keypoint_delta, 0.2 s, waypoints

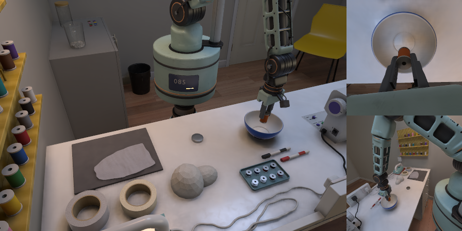R 362 599 761, 0 100 0, -87 0 -49, 24. Camera 684, 0 61 79, 100 0 0

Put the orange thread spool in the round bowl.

R501532496480501488521501511
